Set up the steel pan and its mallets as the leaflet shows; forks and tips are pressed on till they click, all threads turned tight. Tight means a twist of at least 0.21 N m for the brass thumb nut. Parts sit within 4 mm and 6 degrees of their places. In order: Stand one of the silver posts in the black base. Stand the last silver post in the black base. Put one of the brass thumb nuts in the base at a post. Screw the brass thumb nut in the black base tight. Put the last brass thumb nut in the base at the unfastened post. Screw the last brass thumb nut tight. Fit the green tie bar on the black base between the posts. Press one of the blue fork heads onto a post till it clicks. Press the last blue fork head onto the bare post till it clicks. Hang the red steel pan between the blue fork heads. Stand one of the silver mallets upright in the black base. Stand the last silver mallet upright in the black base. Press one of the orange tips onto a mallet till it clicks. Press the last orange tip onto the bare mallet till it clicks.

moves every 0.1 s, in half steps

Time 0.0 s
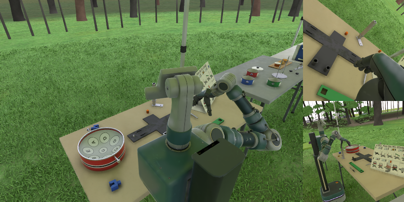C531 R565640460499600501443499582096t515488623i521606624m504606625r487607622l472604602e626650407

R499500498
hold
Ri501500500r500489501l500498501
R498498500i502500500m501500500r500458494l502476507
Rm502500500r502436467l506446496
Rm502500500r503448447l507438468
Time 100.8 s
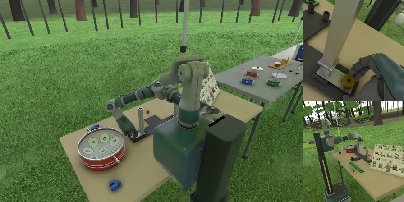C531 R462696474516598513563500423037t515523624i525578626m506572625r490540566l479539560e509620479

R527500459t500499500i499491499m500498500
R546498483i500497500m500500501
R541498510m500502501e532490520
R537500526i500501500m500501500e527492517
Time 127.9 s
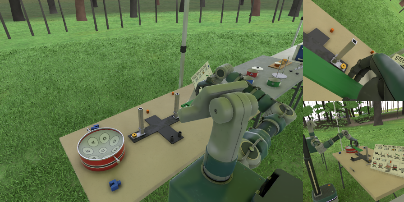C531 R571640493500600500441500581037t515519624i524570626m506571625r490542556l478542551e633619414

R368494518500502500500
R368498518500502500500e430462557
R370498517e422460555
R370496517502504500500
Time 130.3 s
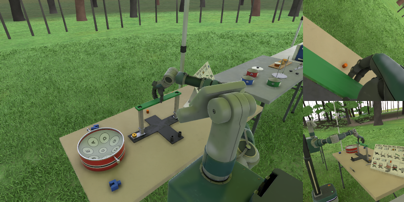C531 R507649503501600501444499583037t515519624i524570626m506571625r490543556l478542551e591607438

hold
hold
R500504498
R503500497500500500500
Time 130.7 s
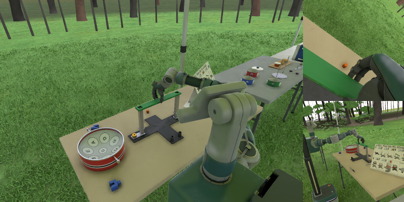C531 R508649503501600501444499583037t515519624i524570626m506571625r490543556l478542551e591607438

R503498495
hold
R501494494
R501498494
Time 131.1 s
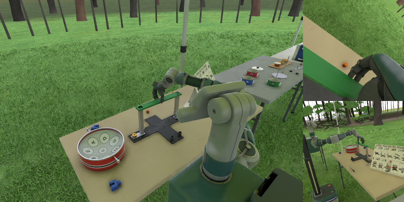C531 R508649503500600501444499583037t515519624i524570626m506571625r490543556l478542551e592608438

hold
hold
R499498498
R498498500
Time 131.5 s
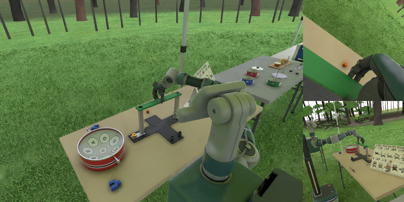C531 R508649503500600501444499583037t515519624i524570626m506571625r490543556l478542551e592608438

R496498499
R496500499
hold
hold
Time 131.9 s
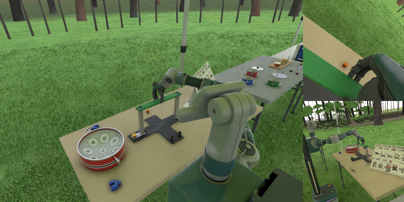C531 R508650504500600501444499583037t515519624i524570626m506571625r490543556l478542551e591608438

hold
R500498498
R501498496
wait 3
Ri497486496m500490496
R501498494
hold
hold
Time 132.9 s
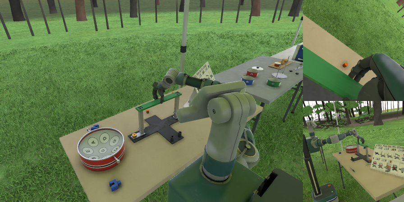C531 R508650503500600501444499583037t515519624i523570626m506571625r490543556l478542551e592608438

R500496498
hold
hold
R501534496
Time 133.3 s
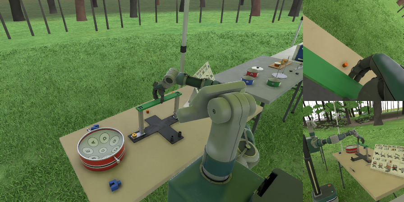C531 R508650503500600502444499583037t515519624i523570626m506570625r490543556l478542551e592608438

R501570496e503524503
R500590498e501524502
R500588498
R499588496500500500500
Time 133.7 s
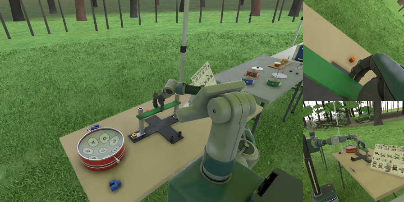C531 R508669504501600501444499583037t515519624i523570626m506571625r490543556l478542551e592613439

R499588498
R499580498
R500568498
R500542498
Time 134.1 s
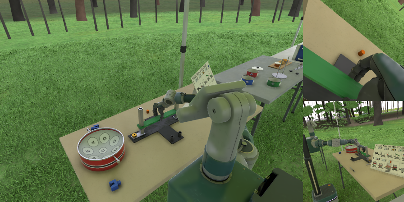C531 R508685504501600501444500583037t515519624i523570626m506570625r490543556l478542551e591619440

R500518498
R499500498500500500500i499487497m500490497
R499498496
hold
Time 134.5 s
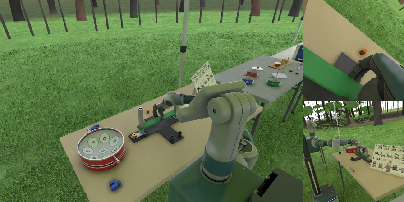C531 R508686504501600501444500583037t515519624i523570626m507571625r490543556l478542551e590620440

hold
Rt502518497i499490498m500492498
Rt500506499i500497499m500497499
R500496498t500499500i500501500m500501500
Rt500499500i500501500m500501500
R500494498t500499500i500502500m500502500
R501490496t500498500i500502500m500502500
R499482496t500495500i500507500m500505500r500499502l500499501e498488500
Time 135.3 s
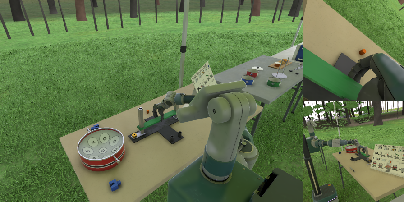C531 R508685504501600501444500583042t515516625i524573626m507573625r490543556l478542551e591620440

R499472496t500491500i500512500m500511500r500497503
R499446498t500489500i500514500m499514500r500498506l501498505
R500424498t500493500r500499504l501499503
R500420498r500500503l501499503
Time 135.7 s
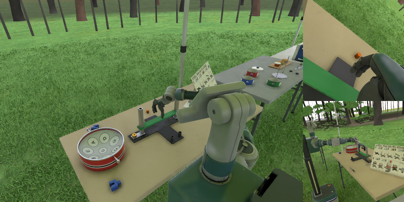C531 R508675504500600501444499583066t515506625i524587626m506587625r490540561l479540555e591616439

R500434498r500501504l500499504
R499460498r500500504
Rl500500504
Rr500500502
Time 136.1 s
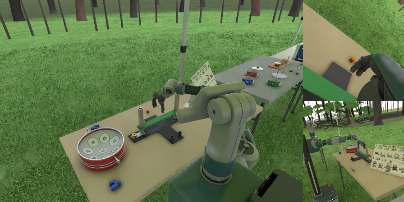C531 R508666504501600501444500583068t515505625i524588626m506588625r490540565l478539559e592614439

hold
hold
hold
B503499504
B509497516
